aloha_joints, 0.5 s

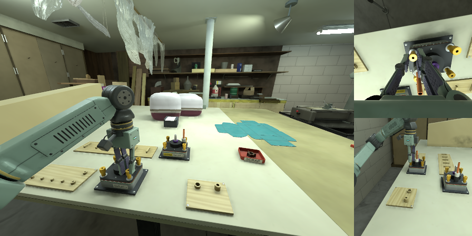R joints -54 111 57 100 60 116 160, 630 -6 94, 0 0 -100, 63 78 0, 18. Torso joints 600. Base. Camera 243 -35 377, 89 -36 -28, -37 -93 0
[-0.950, 1.945, 0.996, 1.748, 1.051, 2.019, 2.793, 0.15, 0.600, 0.000, 0.000, 0.000]

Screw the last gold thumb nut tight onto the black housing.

[-0.956, 1.952, 1.002, 1.749, 1.045, 2.011, 2.750, 0.27, 0.600, 0.000, 0.000, 0.000]
